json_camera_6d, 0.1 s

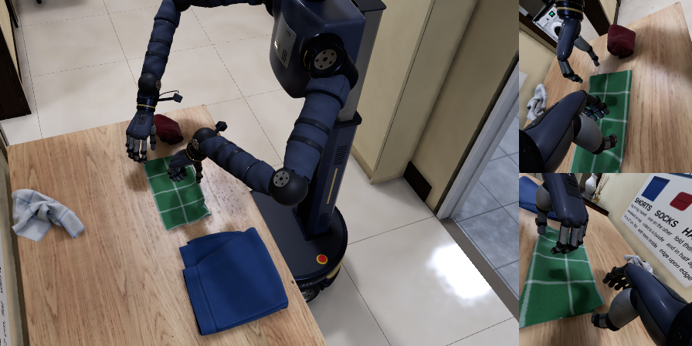R -363 -65 1642, -1 81 59, -24 57 -79, 62, tips 15 8 124, 21 85 125, 4 85 125, -13 86 122, -27 87 109. L -215 11 1581, 8 73 68, 85 31 -43, 40, tips 15 -19 124, 21 -74 126, 4 -75 125, -13 -75 121, -28 -77 109. Base. Camera 2046, 6 -67 -74
{"right": {"position": [-0.363, -0.065, 1.642], "rotation": [0.971, 0.145, -0.189, -0.239, 0.572, -0.785], "gripper": 0.062, "thumb": [0.015, 0.008, 0.124], "index": [0.021, 0.085, 0.125], "middle": [0.004, 0.085, 0.125], "ring": [-0.013, 0.086, 0.122], "little": [-0.027, 0.087, 0.109]}, "left": {"position": [-0.215, 0.011, 1.581], "rotation": [0.522, -0.611, 0.596, 0.849, 0.306, -0.430], "gripper": 0.040, "thumb": [0.015, -0.019, 0.124], "index": [0.021, -0.074, 0.126], "middle": [0.004, -0.075, 0.125], "ring": [-0.013, -0.075, 0.121], "little": [-0.028, -0.077, 0.109]}, "base": [0.000, 0.000, 0.000]}

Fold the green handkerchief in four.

{"right": {"position": [-0.361, -0.065, 1.641], "rotation": [0.952, 0.202, -0.229, -0.304, 0.566, -0.767], "gripper": 0.062, "thumb": [0.015, 0.009, 0.125], "index": [0.021, 0.085, 0.126], "middle": [0.004, 0.085, 0.125], "ring": [-0.013, 0.086, 0.122], "little": [-0.027, 0.088, 0.109]}, "left": {"position": [-0.214, 0.024, 1.570], "rotation": [0.461, -0.635, 0.620, 0.883, 0.257, -0.392], "gripper": 0.041, "thumb": [0.015, -0.020, 0.124], "index": [0.021, -0.075, 0.126], "middle": [0.004, -0.074, 0.126], "ring": [-0.012, -0.074, 0.122], "little": [-0.027, -0.077, 0.109]}, "base": [0.000, 0.000, 0.000]}
